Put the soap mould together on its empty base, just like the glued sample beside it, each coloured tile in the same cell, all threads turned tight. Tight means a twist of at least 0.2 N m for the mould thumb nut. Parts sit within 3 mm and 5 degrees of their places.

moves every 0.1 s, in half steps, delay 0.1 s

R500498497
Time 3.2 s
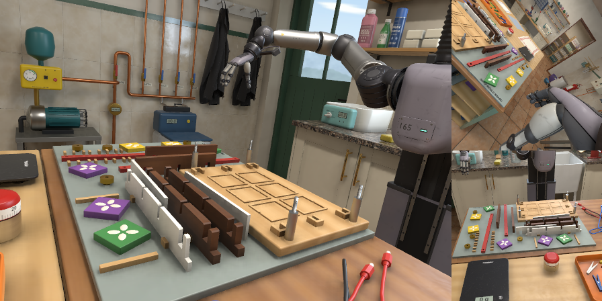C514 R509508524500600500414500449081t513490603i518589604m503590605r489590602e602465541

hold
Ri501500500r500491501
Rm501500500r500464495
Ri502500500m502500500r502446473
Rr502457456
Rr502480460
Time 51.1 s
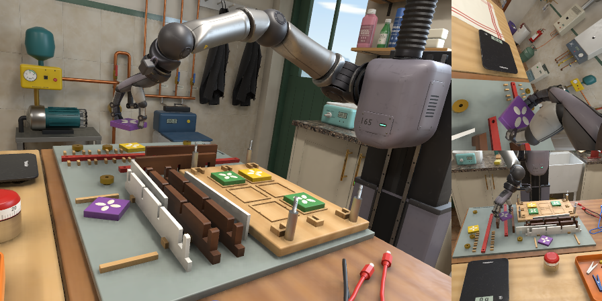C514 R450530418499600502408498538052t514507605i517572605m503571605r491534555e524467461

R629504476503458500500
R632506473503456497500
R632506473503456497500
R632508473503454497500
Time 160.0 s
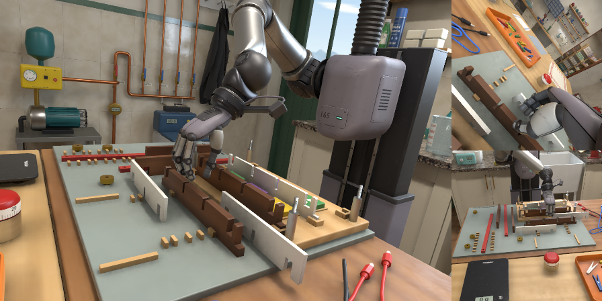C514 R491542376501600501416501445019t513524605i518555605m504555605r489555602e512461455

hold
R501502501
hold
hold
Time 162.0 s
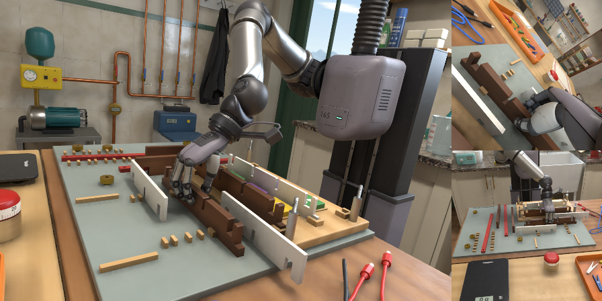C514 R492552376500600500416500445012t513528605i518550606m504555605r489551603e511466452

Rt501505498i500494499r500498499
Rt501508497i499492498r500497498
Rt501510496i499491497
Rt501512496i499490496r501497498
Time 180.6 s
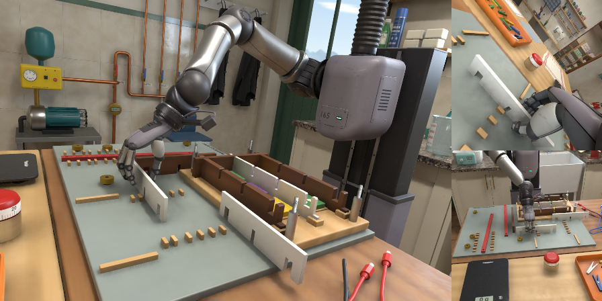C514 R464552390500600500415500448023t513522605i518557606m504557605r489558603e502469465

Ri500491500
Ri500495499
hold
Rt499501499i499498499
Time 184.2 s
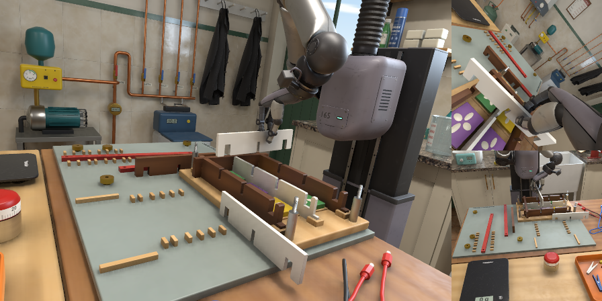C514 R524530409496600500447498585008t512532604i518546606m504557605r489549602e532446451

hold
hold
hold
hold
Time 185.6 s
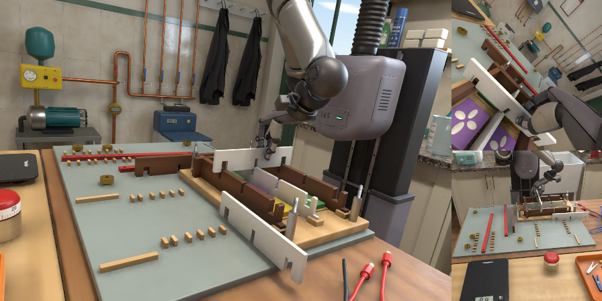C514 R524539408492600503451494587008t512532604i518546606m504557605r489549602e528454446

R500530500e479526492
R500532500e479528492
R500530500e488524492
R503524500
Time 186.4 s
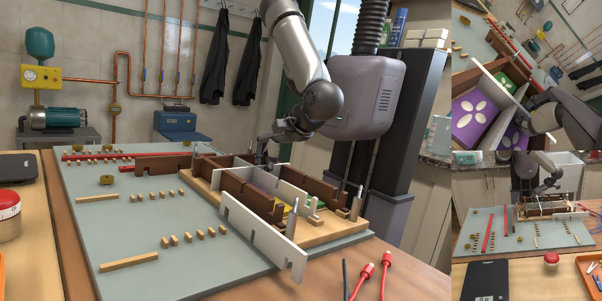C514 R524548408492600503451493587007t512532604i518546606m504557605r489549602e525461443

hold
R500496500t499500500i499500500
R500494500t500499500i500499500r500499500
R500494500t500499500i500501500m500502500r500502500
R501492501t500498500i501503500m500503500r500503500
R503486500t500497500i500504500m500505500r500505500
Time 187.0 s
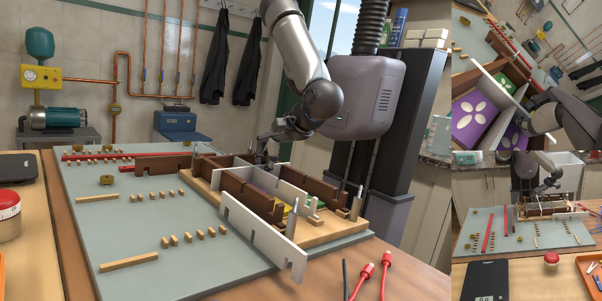C514 R524547408492600503451494587010t512530605i518547606m504557605r489549602e525460443

R503476500t500493500i500509500m500505500r500506500
R501460499m500501500r500505500
R500446500t501495500i500505499m500497500
R500438500m500495500
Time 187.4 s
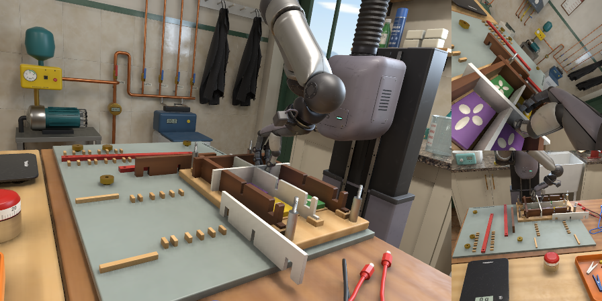C514 R524543408492600503451494587021t512525605i518555606m504562605r489555602e525458444

R501438501m500495500
R501448501i499500500
R501460501
R501478499
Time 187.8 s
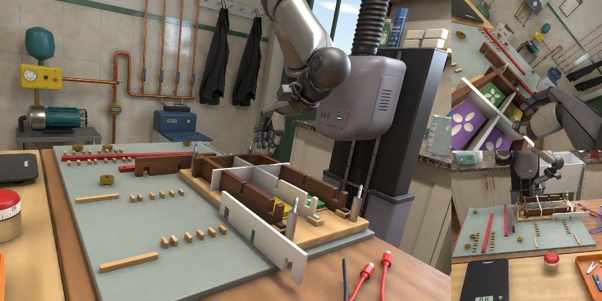C514 R524533408492600503451494587021t513523605i518556605m504557605r489557602e526453448

R501490499
hold
hold
B498503500
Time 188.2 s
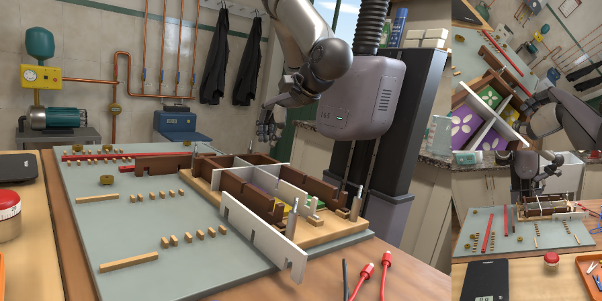C514 R524530408492600503451494587021t513522605i517556605m504556605r489557602e526452449

B492511500
B485523500
B477534500
B471542499
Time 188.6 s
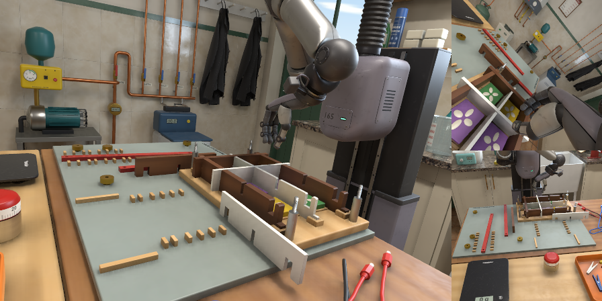C514 R528530407492600503451494587021t513522605i517556605m504556605r489557602e531452447

B467547499
B466550499
B467549500
B470544500
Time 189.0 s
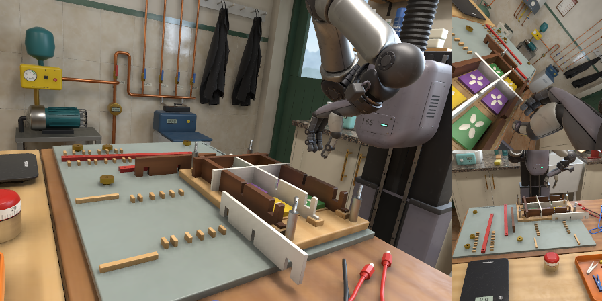C514 R552530397492600503451494587021t513522605i517556605m504556605r489557602e553452438

B475536500
B482526499
B490515499
hold
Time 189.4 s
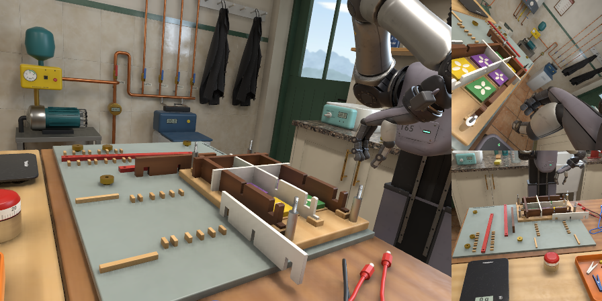C514 R571530389491600503451493587021t513522605i517556605m504556605r489557602e571452431

hold
hold
hold
hold
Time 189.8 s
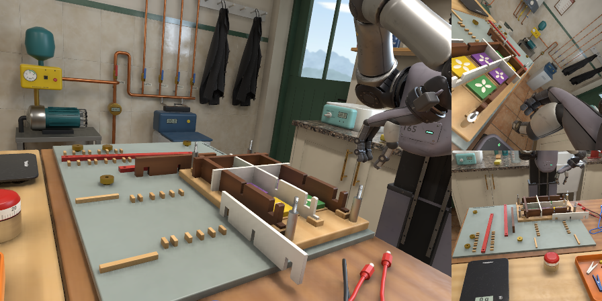C514 R570530389492600503451494587021t513522605i517556605m504556605r489557602e573452430

hold
hold
hold
R491500492500490500500t500503500i500499500m500499500r500499500
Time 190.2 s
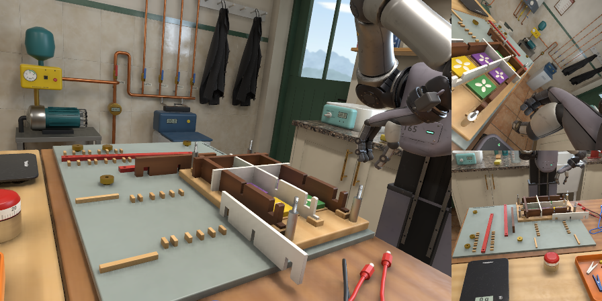C514 R571530389492600503451494587021t513522605i517556605m504556605r489557602e573452430

R480500480501480499500t501509498i500496499m500497499
R457500461502458496500t500504499i500498500m500499500
R435500443503440495500t500499500
R416500427503422495500i500501501
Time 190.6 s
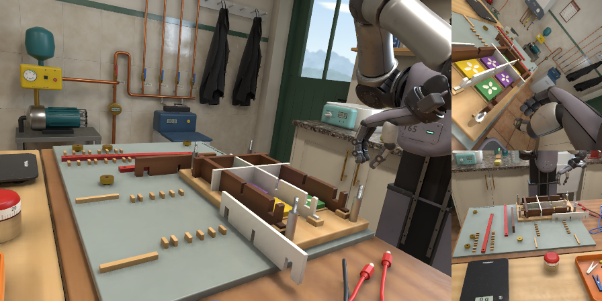C514 R567530386493600503441494580013t513528603i517553605m504554605r489556602e572453430

R408500418503414495500
R403498412502408496500
R400498412502406496500
R400498412500404494500
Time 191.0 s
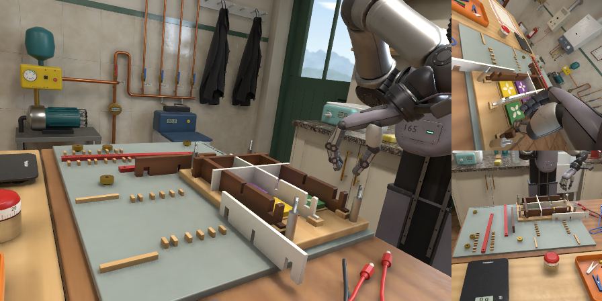C514 R552530372496600502409496542017t513525604i517555606m504555605r489556602e567457430

R400500412499406496500
R401504414499406496500
R407512417497410497500
R423538432496426498500
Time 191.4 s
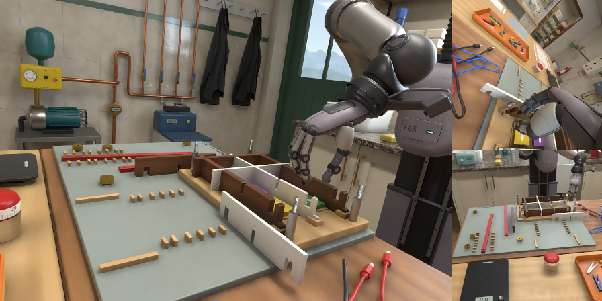C514 R534531356499600502401499485018t513525604i517555606m504555605r489556602e560464432

R445564453496448498500
R470570473497470500500
R489558488
R500534497
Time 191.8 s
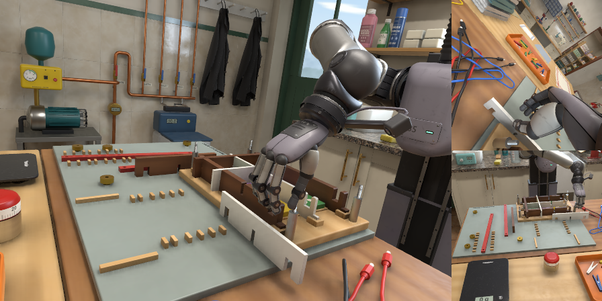C514 R523540346501600501413501450018t513525604i517555606m504555605r489556602e555476430

R503514500
hold
hold
hold
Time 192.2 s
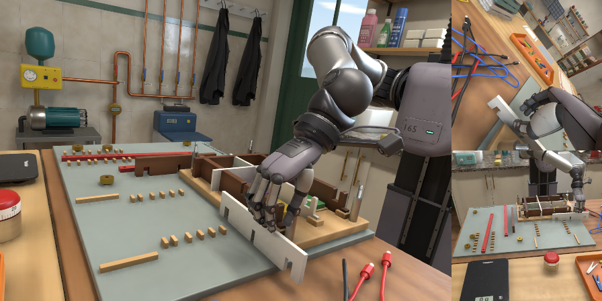C514 R522545345500600500414500449018t513525604i517555606m504555605r489556602e555479430

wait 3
R501512501
R501528501
R501538501
R500536500
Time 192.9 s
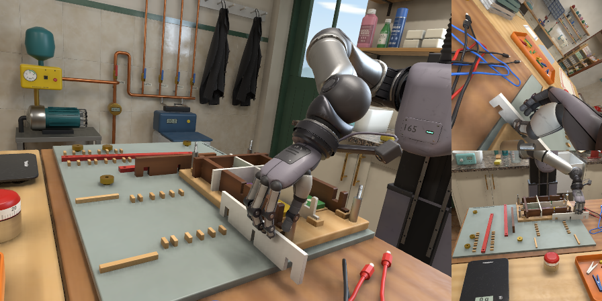C514 R522548346500600500414500449018t513525604i517555606m504555605r489556602e554480429

R501526501
hold
hold
R503498500
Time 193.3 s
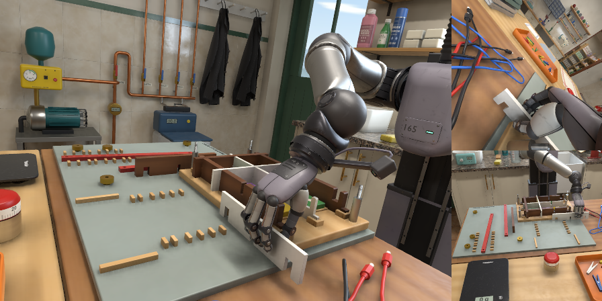C514 R522552346500600500414500449018t513525604i517555606m504555605r489556602e554482429

hold
Rt500506500i500494499r500494500
Rt500507501i500492500r500493500
Rt500506500
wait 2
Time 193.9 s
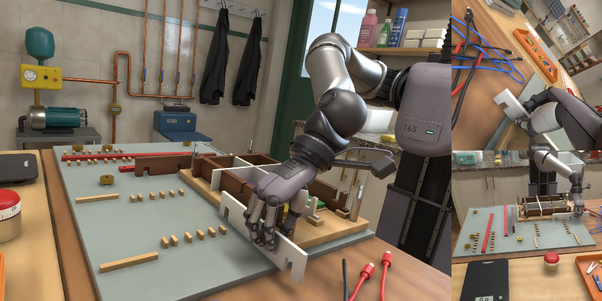C514 R522552346500600500414500449009t513530605i517548606m504555605r489550602e554482429

Rt500502500i501498499
Rt500503500i501498498
Rt500504499
Rt500505499i500497498
Rt499505498
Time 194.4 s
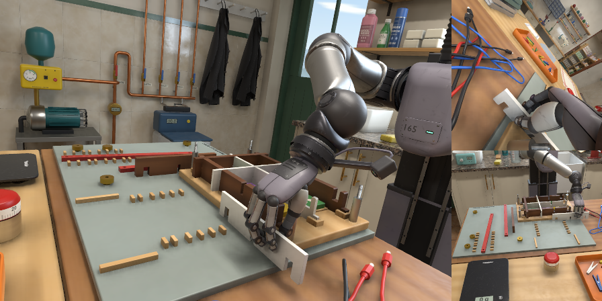C514 R522552346500600500414500449007t513531605i518547605m504555605r489549602e554482429

Ri499495499
hold
hold
R503482500
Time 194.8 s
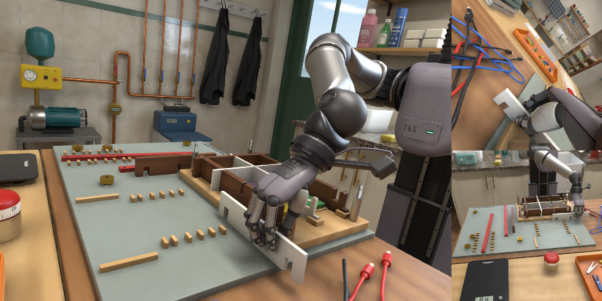C514 R522552346500600500414500449006t512532604i518547605m504555605r489549602e554482429

R503462500
R501432501
R501410501501502501500
R501398507501510501500
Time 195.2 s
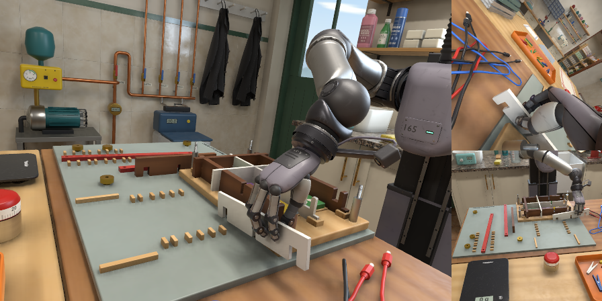C514 R522547346500600500414500449006t512532604i518547605m504555605r489549602e554480430

R502400517500520500500
R502420533501538499500
R500446545501554499500
R500470554503564500500e520466498
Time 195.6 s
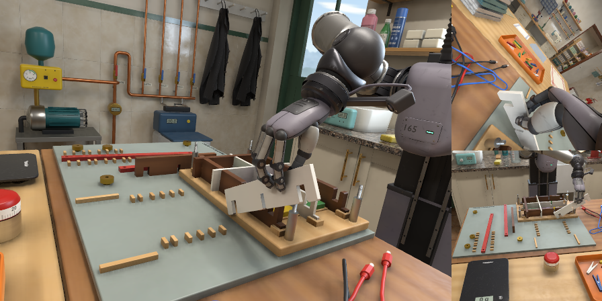C514 R522530348500600500409500459006t512532604i518546605m504555605r489550602e556471432

R498486555503566500500
R500494557503568500500t500501500i500501501r501498500
R500498557503568500500t501503500i500503501r501495499
R498500558503568500500t502506499i500505502r502490497
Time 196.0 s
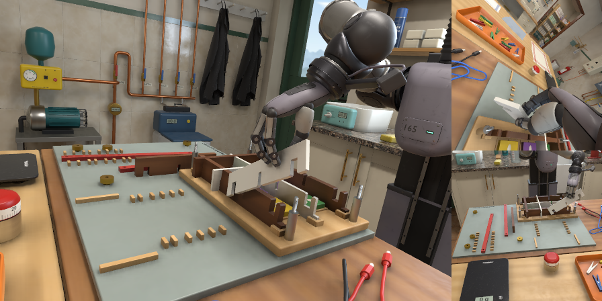C514 R521526358501600501400501498008t510529605i518545605m504555605r489553603e559466432

R498500558503568500500t506511498i500501500r501487496
R502498560503570500500t510517496
R504500561504572499500t515522493i500498499
R505504565504574496500
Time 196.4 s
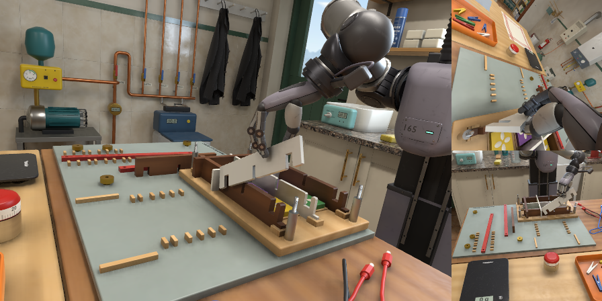C514 R520525367499600501407499537013t502526604i518548606m504556605r496562605e560465431

R498506564503574497500t506499501
R495510558503570500500t500491504
R499518549503564500500t499491503
R501528534503544500500
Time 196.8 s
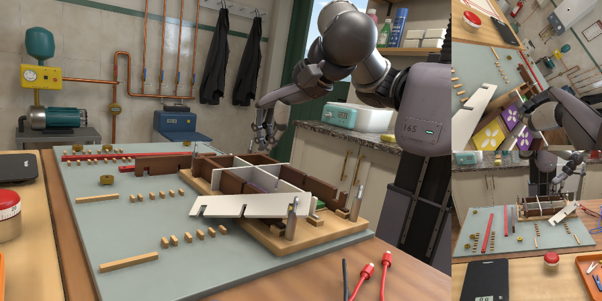C514 R520527379501600503433499574002t514537603i518548606m504555605r491543600e559468431

R502534517t500498500
R503526506
Rt500499500
R503502500
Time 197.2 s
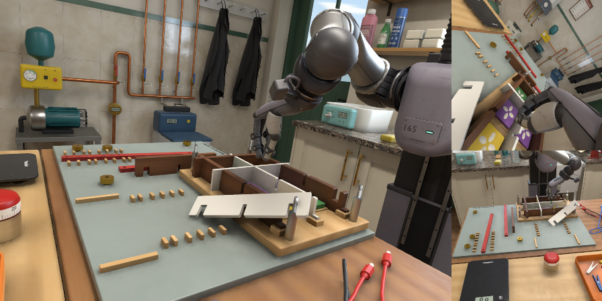C514 R520532383501600503448498586006t514532604i518547605m504555605r491543600e557471430

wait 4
Rt500499501i500502501
Rt499490502i501512503m500505501r500497497
Rt499475502i501527502m500517502r500489486
Rt499465499i502535499m501527501r501487469
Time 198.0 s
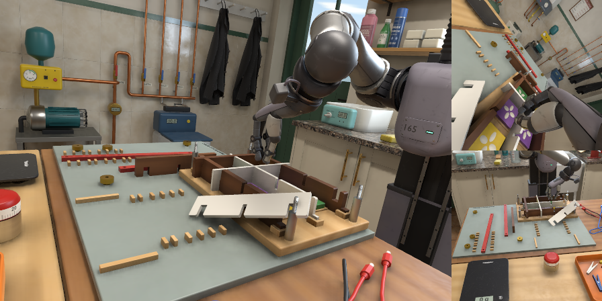C514 R520533383501600504448498585012t513529605i518551607m504556606r491542600e557471430

Rt500467497i501530496m502528499r500495463
Rr500502471
Rm501509498
hold
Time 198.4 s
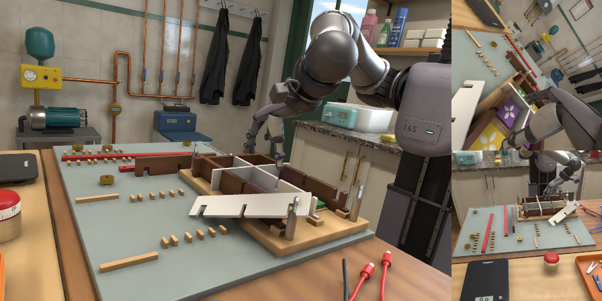C514 R520533383501600504448498585081t513493604i520587605m505586606r491532560e557471430

hold
B503498500
B513491500
B526482500
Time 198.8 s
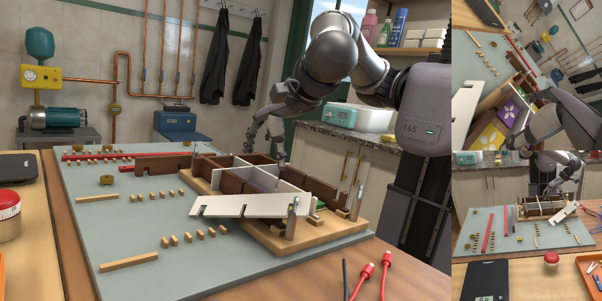C514 R520532383501600504448498585081t513490603i519588605m505589605r491533556e557471430

B537475501
B543471501
B544470500
B539472500
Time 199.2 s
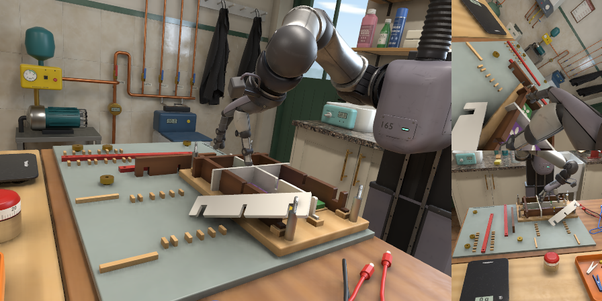C514 R502532383501600504448498585081t513490603i519588605m505589605r491533556e540471430

B531478500
B519487500
hold
hold
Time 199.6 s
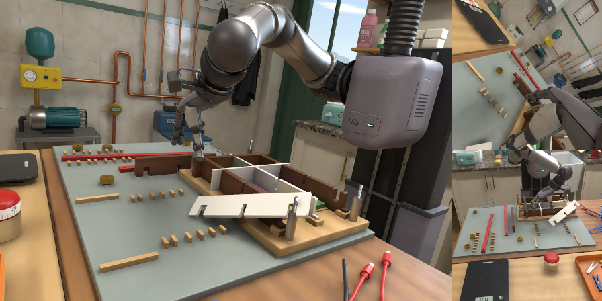C514 R484533384502600503448498585081t513490603i519588605m505589605r491533556e523471431

hold
hold
hold
hold
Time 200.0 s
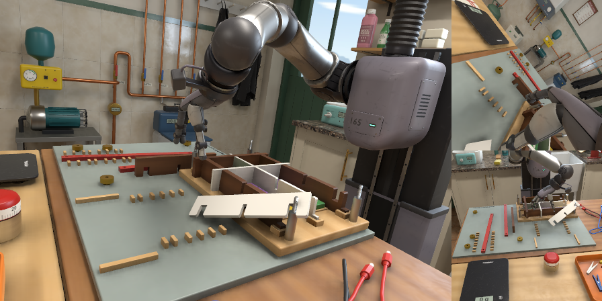C514 R486532384501600503448498585081t513490603i519588605m505589605r491533556e523471431

hold
hold
R503498500
hold
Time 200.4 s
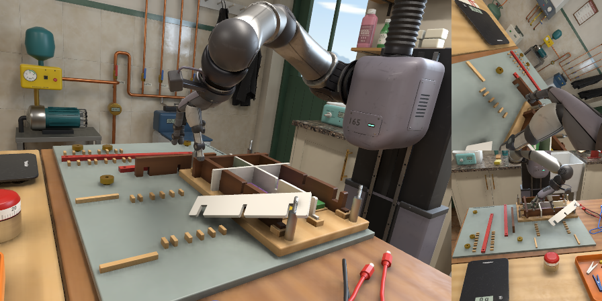C514 R486532384501600504448498585081t513490603i519588605m505589605r491533556e523471431

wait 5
R503498500500498500500t500502500i500499500m500499500
R506498497500490497500t500513501i500491500m500490500
R509500492502476493500t500515501i500489500m500488500
R515502484505456488500t500508500i501491499m500488500
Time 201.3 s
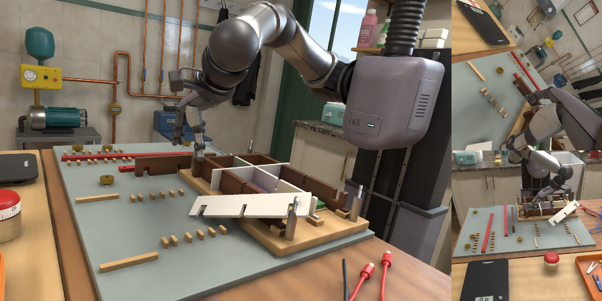C514 R486533384502600504446498584080t513493604i519584606m505587605r491533556e523471431

R521504479505436482500t500505500m500495500
R524506473504424478500m500499500
R526506472500418473500t500509500i500496500m500497500r501501499
R527506470499418472500t500501500i500498500r501500500
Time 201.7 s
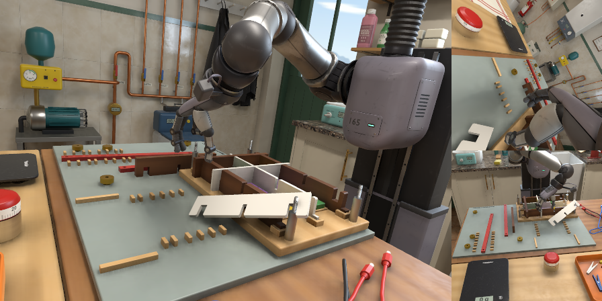C514 R489534380510599509421503561059t513504604i520575605m505576605r491533556e522469433

R527506470496418469500m500498500
R527506470493418468500
R527506470491418465500
R526506472488418465500
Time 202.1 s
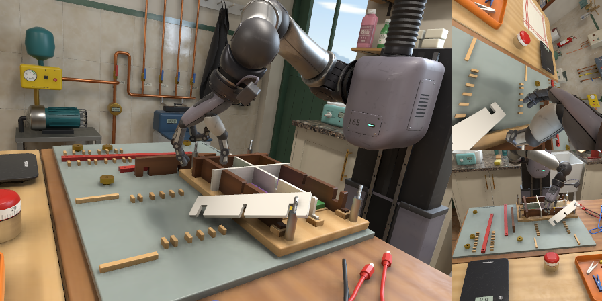C514 R494535375522596516403520514055t513505604i520573605m505574605r492533556e519468438

R526506472485420465500
R527508473482422462500
R528508472481424461500
R527508470478424461500
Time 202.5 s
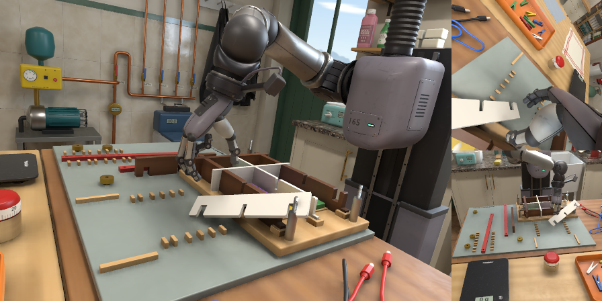C514 R499536370534591522416540464056t513505604i520573605m505574605r492533556e514473443

R527510470477426459500
R526518472474430459500
R523528474477438462500
R517536483483458475500
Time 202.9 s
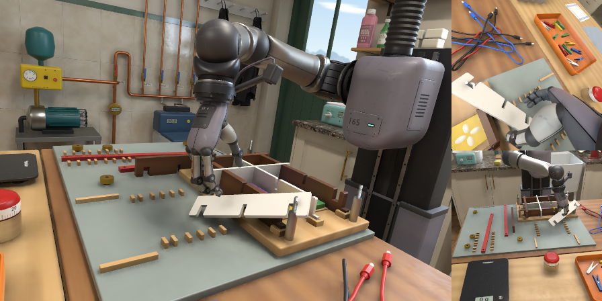C514 R504538365545585529453550427056t513505604i520573605m505574605r492533556e511483443

R509536492491480487500
R504524499
hold
R504502502
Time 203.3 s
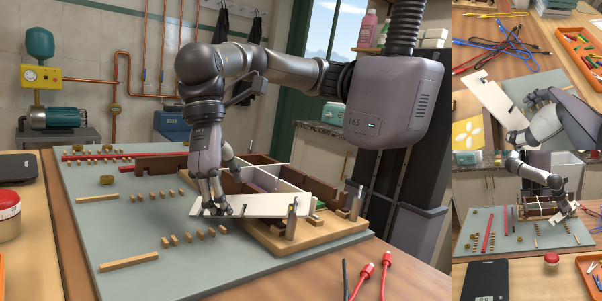C514 R506544363550581531474548416056t513505604i520573605m505574605r492533556e511491441

R503500500
hold
hold
hold
R505508506501498501500
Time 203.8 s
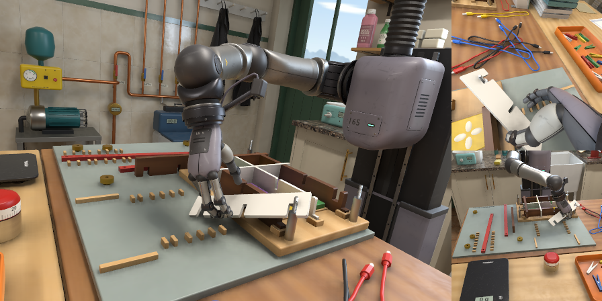C514 R506545363549581531474548416056t513505604i520573605m505574605r492533556e511492441

R509518510
R512526513501498501500
R513524512
R512516508
